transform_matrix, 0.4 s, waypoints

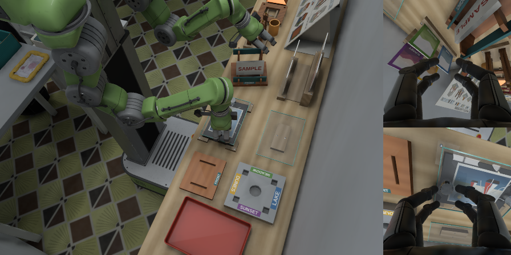R 409 -83 51, 5 1 -100, -24 97 0, 32, tips 18 -24 146, 18 24 147, -18 24 146, -18 -24 146. L 454 246 191, 50 29 -82, -75 61 -24, 32, tips 18 24 147, 18 -24 147, -18 -24 147, -18 24 147. Base. Camera 596 -561 986, -28 42 -86, 92 39 -11
right matrix: -0.968 -0.244 0.052 0.409 -0.244 0.970 0.014 -0.083 -0.054 0.001 -0.999 0.051; gripper: 0.032; thumb: 0.018 -0.024 0.146; index: 0.018 0.024 0.147; middle: -0.018 0.024 0.146; ring: -0.018 -0.024 0.146
left matrix: -0.432 -0.753 0.496 0.454 -0.737 0.612 0.287 0.246 -0.520 -0.242 -0.819 0.191; gripper: 0.032; thumb: 0.018 0.024 0.147; index: 0.018 -0.024 0.147; middle: -0.018 -0.024 0.147; ring: -0.018 0.024 0.147
base: 0.000 0.000 0.000

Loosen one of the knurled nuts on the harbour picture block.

right matrix: -0.764 0.644 0.040 0.405 0.643 0.765 -0.034 -0.099 -0.052 0.000 -0.999 0.051; thumb: 0.019 -0.024 0.146; index: 0.018 0.024 0.146; ring: -0.018 -0.023 0.147
left gripper: 0.031
